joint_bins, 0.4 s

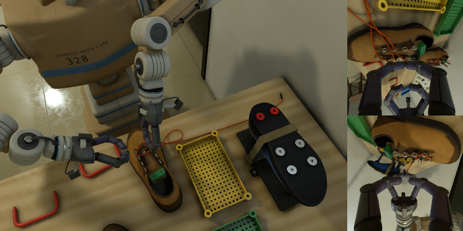R joints 112 29 -90 85 -40 25 -32, 521 -14 168, 19 81 -56, -90 -8 -42, 12, tips 0 -14 130, 0 14 131. L joints 131 14 -104 89 -58 10 -8, 529 43 144, 45 -33 -83, 89 7 45, 0, tips 0 9 130, 0 -8 131. Torso joints 300. Base. Camera 803 29 794, -45 15 -88, 42 91 -5

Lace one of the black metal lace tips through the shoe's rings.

126 126 127 125 129 127 126 25 128 128 128 128 128 128 123 132 129 130 135 125 125 0 128 128 128 128 128 128 128 128 128 128
